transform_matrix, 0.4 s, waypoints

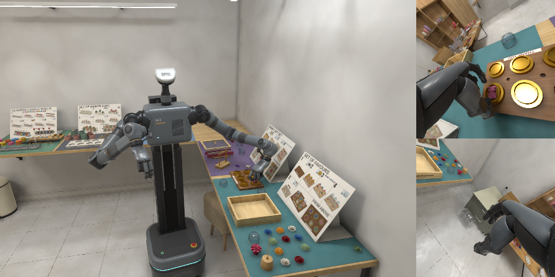R 469 -190 262, -1 -1 -100, 98 21 -1, 63, tips 17 7 124, 27 86 125, 6 86 125, -13 40 66. L 378 483 44, 0 0 -100, -40 92 0, 22, tips 17 -20 108, 26 -73 109, 6 -44 75, -13 -40 66. Base. Camera 1664 -251 871, -89 29 -35, 31 95 -1
right matrix: -0.205 0.979 -0.007 0.469 0.979 0.205 -0.014 -0.190 -0.012 -0.010 -1.000 0.262; gripper: 0.063; thumb: 0.017 0.007 0.124; index: 0.027 0.086 0.125; middle: 0.006 0.086 0.125; ring: -0.013 0.040 0.066
left matrix: -0.916 -0.402 0.000 0.378 -0.402 0.916 -0.001 0.483 0.000 -0.001 -1.000 0.044; gripper: 0.022; thumb: 0.017 -0.020 0.108; index: 0.026 -0.073 0.109; middle: 0.006 -0.044 0.075; ring: -0.013 -0.040 0.066
base: 0.000 0.000 0.000

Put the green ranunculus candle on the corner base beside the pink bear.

right matrix: -0.205 0.979 -0.007 0.469 0.979 0.205 -0.014 -0.190 -0.012 -0.009 -1.000 0.262; index: 0.027 0.087 0.125
left matrix: -0.636 -0.772 0.000 0.374 -0.772 0.636 -0.002 0.509 0.002 -0.001 -1.000 0.084; thumb: 0.017 -0.019 0.108; middle: 0.006 -0.044 0.074; ring: -0.013 -0.041 0.067
